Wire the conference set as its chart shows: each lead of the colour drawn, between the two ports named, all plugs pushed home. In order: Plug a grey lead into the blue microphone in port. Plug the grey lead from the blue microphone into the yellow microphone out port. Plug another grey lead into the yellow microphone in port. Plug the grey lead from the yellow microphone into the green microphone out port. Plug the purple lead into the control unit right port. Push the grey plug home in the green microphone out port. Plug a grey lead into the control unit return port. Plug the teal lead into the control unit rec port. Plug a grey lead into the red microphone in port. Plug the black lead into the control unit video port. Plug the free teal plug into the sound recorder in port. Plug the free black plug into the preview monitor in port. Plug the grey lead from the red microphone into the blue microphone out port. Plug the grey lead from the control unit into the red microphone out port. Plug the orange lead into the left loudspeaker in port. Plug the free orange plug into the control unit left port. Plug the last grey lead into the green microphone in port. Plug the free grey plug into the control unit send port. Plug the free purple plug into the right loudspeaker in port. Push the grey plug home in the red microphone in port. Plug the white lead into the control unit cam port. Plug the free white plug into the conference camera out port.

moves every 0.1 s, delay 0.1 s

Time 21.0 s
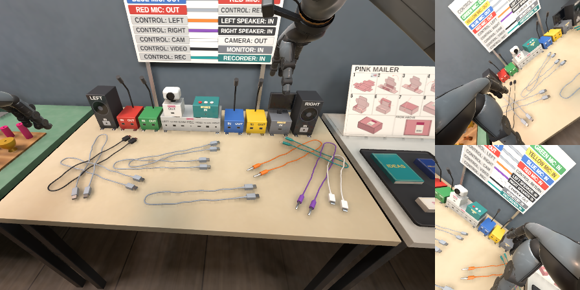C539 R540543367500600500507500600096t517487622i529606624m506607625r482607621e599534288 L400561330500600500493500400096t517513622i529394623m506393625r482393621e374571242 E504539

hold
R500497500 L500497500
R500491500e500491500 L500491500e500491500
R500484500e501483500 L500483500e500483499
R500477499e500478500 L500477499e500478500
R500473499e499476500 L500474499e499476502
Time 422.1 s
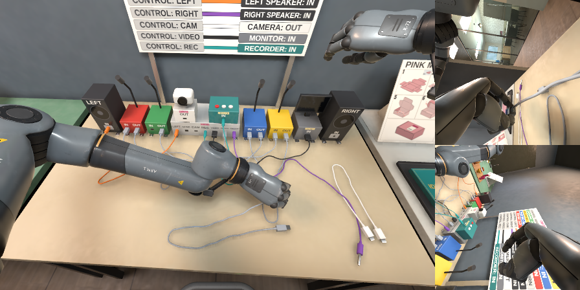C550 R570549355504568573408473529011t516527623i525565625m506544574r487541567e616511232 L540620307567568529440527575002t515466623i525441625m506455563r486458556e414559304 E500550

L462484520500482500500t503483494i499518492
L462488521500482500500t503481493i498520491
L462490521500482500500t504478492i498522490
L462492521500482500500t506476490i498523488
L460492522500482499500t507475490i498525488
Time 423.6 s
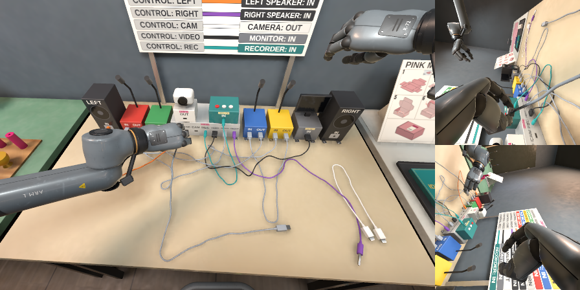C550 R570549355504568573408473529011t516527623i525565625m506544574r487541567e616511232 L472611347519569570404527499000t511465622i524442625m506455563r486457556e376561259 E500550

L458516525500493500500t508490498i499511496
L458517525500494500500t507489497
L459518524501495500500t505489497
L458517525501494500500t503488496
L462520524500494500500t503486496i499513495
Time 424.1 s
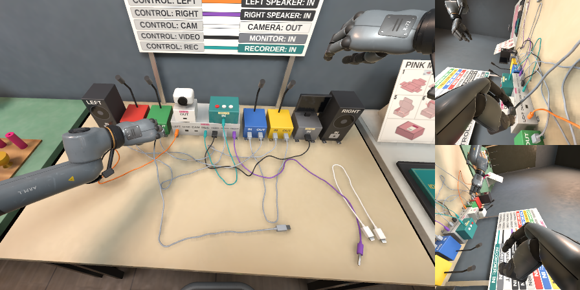C550 R570549355504568573408474530011t516527623i525565625m506544574r487541567e616511232 L449620361511568572404527488002t515467623i525441625m506455563r486457556e376566255 E500550

L469522524500496500500t503488496i499512495
L480524521500497500500t503485495i499514494
L490525518t503488497i499511496
L497523515t504485496i499514495
L500518511t504483494i499517493
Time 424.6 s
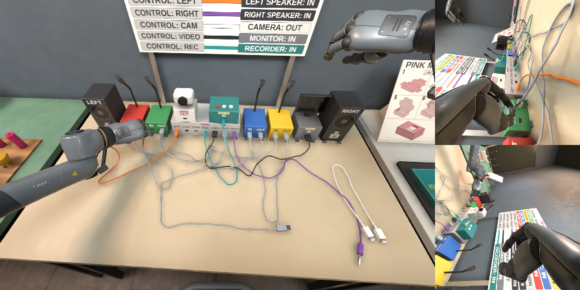C550 R570549355504568573408474530011t516527623i525565625m506544574r487541567e616511231 L434633373506568573406527482002t514466623i525441625m506455563r486457556e379574259 E500550

L501513507t504485495i499515494
L501508504t503489497i499512496
L501504502
L500502501
Li499512495
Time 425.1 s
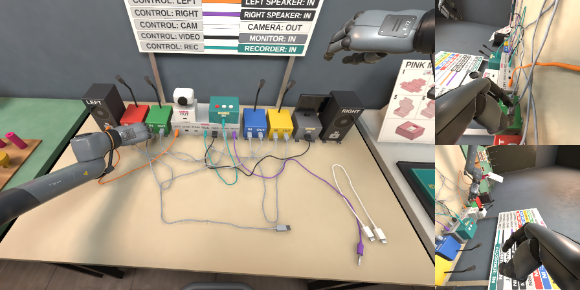C550 R570549355504568573408474530011t516527623i525565625m506544574r487541567e616511232 L435640377506568573406527482002t514466623i525441625m506455563r486457556e383579263 E500550

hold
hold
hold
L500501502500500494500
L500503503499499489500
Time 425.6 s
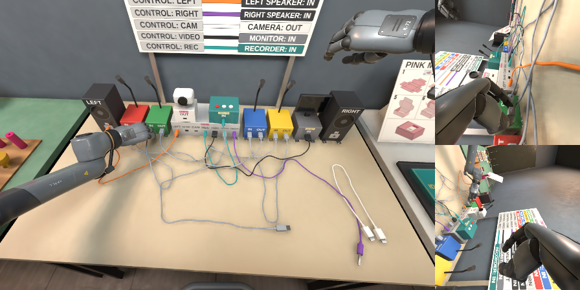C550 R570549355504568573408474530011t516527623i525565625m506544574r487541567e616511232 L434640377505568573406527482002t514466623i525441625m506455563r486457556e383579263 E500550

L500503504499499492500
L500501505
L501500505
L501500505
L500500504
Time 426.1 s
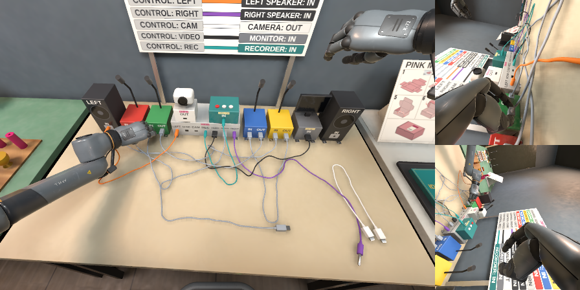C550 R570549355504568573408474530011t516527623i525565625m506544574r487541567e616511232 L435641379512568572409537480002t514466623i525441625m506455563r486457556e385583264 E500550

L500500504t503487496i499512496
Lt503484494i499515494
Lt504482493i499517493
Lt504480492i498520491
Lt505478492i498522490
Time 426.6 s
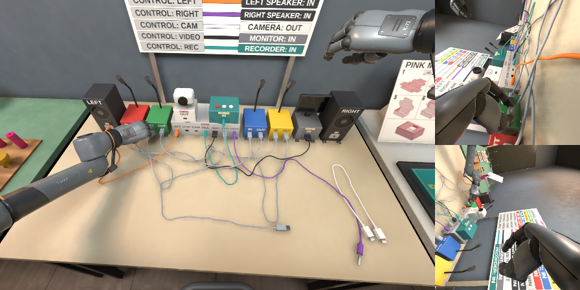C550 R570549355504568573408474530011t516527623i525565625m506544574r487541567e616511232 L435641380512568572409537480001t513465622i525441625m506455563r486457556e386583265 E500550

Lt506476490i498525488
hold
Lt507473489i498526487
L500499502501500499500t508472488i498528486
L500499502501500498500t508471487i498528485
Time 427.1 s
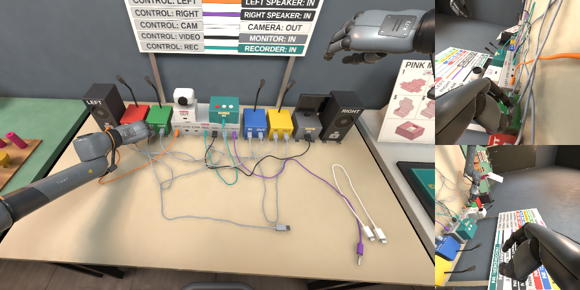C550 R570549355504568573408474530011t516527623i525565625m506544574r487541567e616511232 L435641380512568572409537480000t512465622i524442624m506455563r486457556e386583265 E500550

L500500504
L500501507
L501501508500500500500
L501501509
L501501510
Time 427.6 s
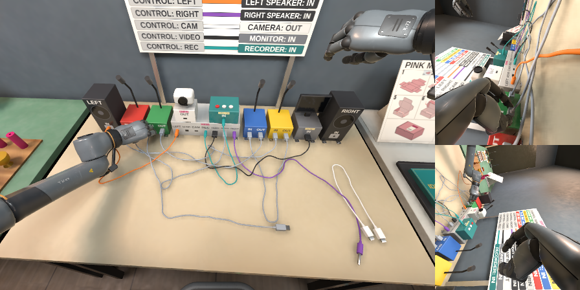C550 R570549355504568573408474529011t516527623i525565625m506544574r487541567e616511232 L435641382513568572410539480000t511465622i524443624m506455563r486457556e387584267 E500550

L501501511
L500502512
L500502513
R501502504 L501502514
L501502514
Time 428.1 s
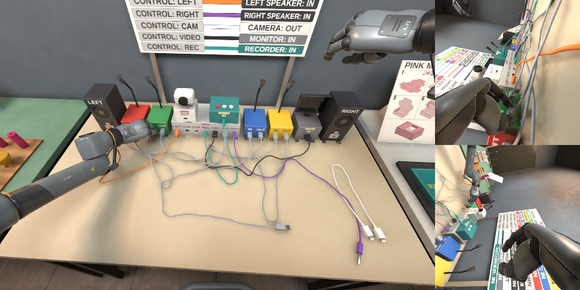C550 R570549356504568574408473529011t516527623i525565625m506544574r487541567e616511233 L435641383514568572410539481000t511466622i524444624m506455563r486457556e387584269 E500550

hold
L499502509
R499502504 L498500505
R499502504 L498498501
L499498499
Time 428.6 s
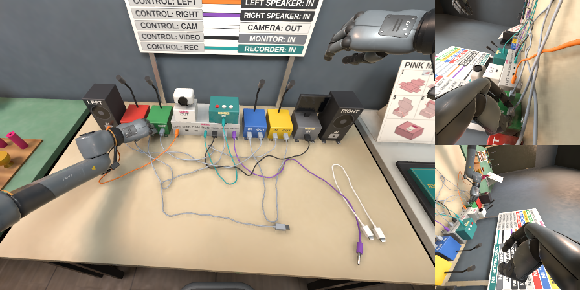C550 R570549356504568573408473529011t516527623i525565625m506544574r487541567e616511233 L435641384513568572410539480000t511466622i524444624m506455563r486457556e387584269 E500550

L499498498
R499499499 L498498498
hold
hold
R499500500 Lt507478492i498521490
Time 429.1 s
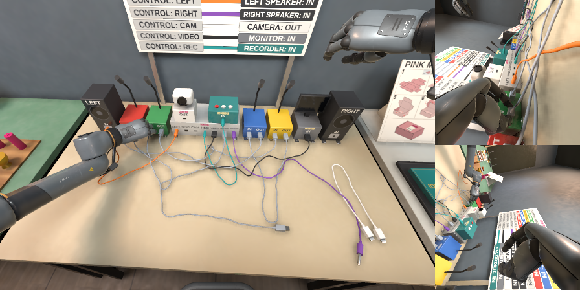C550 R570549355504568573408474530011t516527623i525565625m506544574r487541567e616511231 L435641382513568572410539480000t510465622i524444624m506455563r486457556e387583266 E500550

Lt503492498i500508497
R500499499 Lt500501500i500499500
Lt500501500
Lt500502500i500499500
R501500499 Lt500503500i500499499
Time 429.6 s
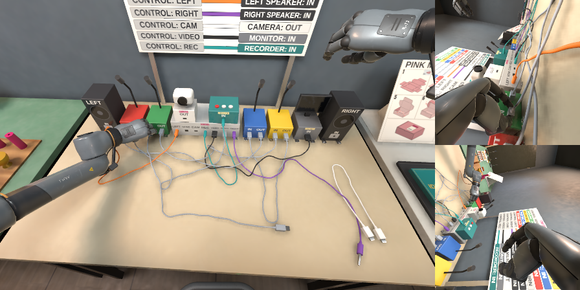C550 R569549356504568573408474530011t516527623i525565625m506544574r487541567e616511232 L435641382513568572410539481003t510467622i525440625m506455563r486457556e386583266 E500550

L501500500t501505500i500497499m500500502r500501502
L501500500t504505501i501496500m500501506r500501505
Lt505503501i500495500m500502507r500503506
Lt504502501i500498501m500501507r500502506
L500499499t503500500m500500505r500501505
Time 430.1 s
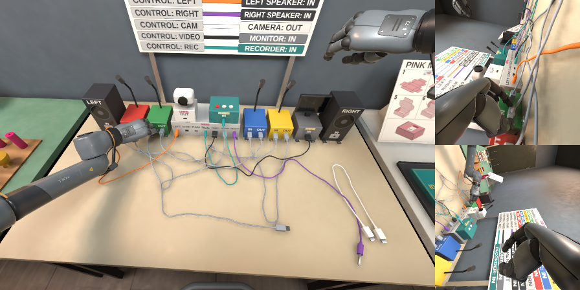C550 R570549355504568573408474530011t516527623i525565625m506544574r487541567e616511232 L435641382513568572410538480010t513472623i525435624m506456569r487459560e386583266 E500550

L500492494t502500500m500499504r500500504
L499483488t501501500i500499500
L498475481
L501471474500501500500
L511474468500503500500r500500501
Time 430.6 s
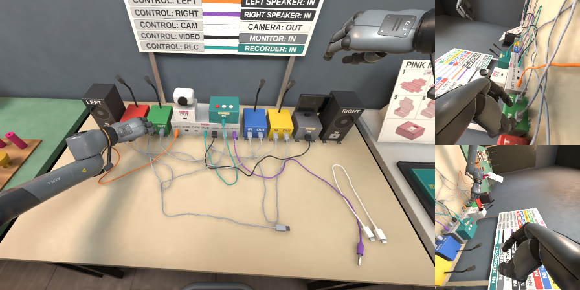C550 R570549355504568573408474530011t516527623i525565625m506544574r487541567e616511232 L434634377513568572410538480012t516473623i525434625m506456574r487460566e382579261 E500550

L523479466500506500500
L533487468500509501500t501501500
L540493470500511501500
L543496470500511501500
L542496471500511500500
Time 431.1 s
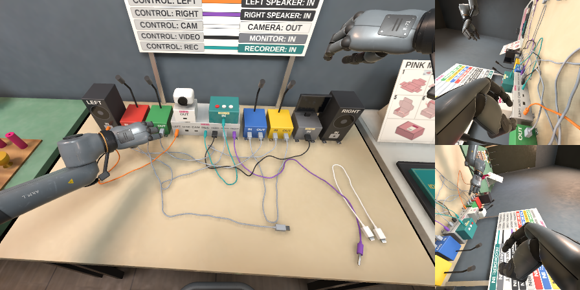C550 R570549355504568573408474530011t516527623i525565625m506544574r487541567e616511232 L448624359521568570407537492013t517474623i525434625m506456575r487460567e376571253 E500550

L542496470500512500500
L542496470500512501500
L543496470500513501500
L542497471500515501500
L542498471501516501500
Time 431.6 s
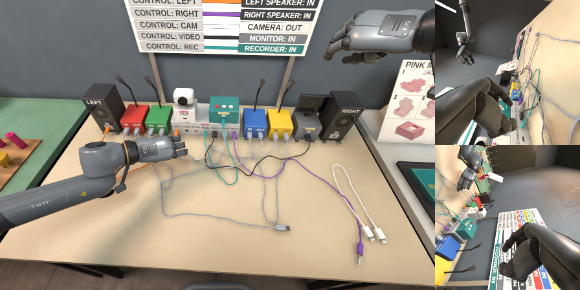C550 R570549355504568573408474530011t516527623i525565625m506544574r487541567e616511232 L472622342535568565407536512013t517474623i525434625m506456575r487460567e377569256 E500550

L542498472501517501500
L541499473500519501500
L539499474500519501500
L536500476501519501500
L534501477501519501500e516494532
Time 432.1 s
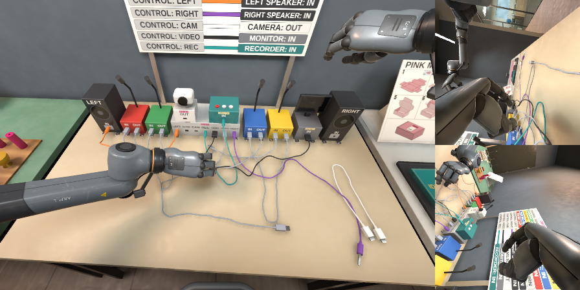C550 R570549355504568573408474530011t516527623i525565625m506544574r487541567e616511232 L495621326553568551416534542013t517474623i525434625m506456575r487460567e381567269 E500550

L533502478501519501500e519495533
L531502480501519501500e521498531
L529502481501519501500e523501529
L528502482501518501500
L529502481501518501500
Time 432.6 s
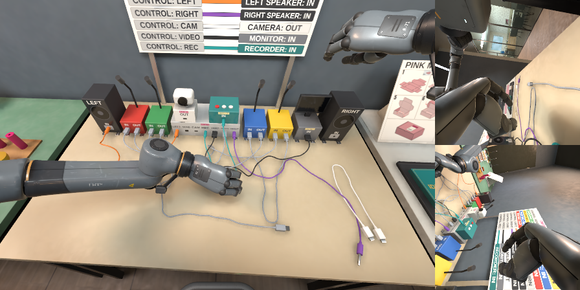C550 R570550355504568573408474530011t516527623i525565625m506544574r487541567e616511232 L512622314567568532436531570013t517474623i525434625m506456575r487460567e391566285 E500550

L529502481501519501500
L529503481501519501500
L530505481501518501500
L531511480501517501500
L531517480501516500500
